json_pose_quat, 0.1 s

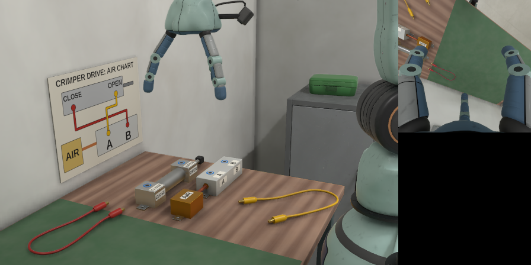R 310 153 395, 0 0 -100, 0 100 0, 142, tips 0 -82 147, 71 41 147, -71 41 147. Base. Camera -81 837 557, 47 -83 -31, -88 -48 -2
{"arm": {"position": [0.310, 0.153, 0.395], "rotation": [0.001, 0.000, -1.000, -0.001], "gripper": 0.142, "thumb": [0.000, -0.082, 0.147], "index": [0.071, 0.041, 0.147], "middle": [-0.071, 0.041, 0.147]}, "base": [0.000, 0.000, 0.000]}

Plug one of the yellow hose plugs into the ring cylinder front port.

{"arm": {"position": [0.311, 0.149, 0.388], "rotation": [0.014, -0.026, -1.000, -0.003], "thumb": [0.000, -0.078, 0.147], "index": [0.067, 0.039, 0.147], "middle": [-0.067, 0.039, 0.147]}}
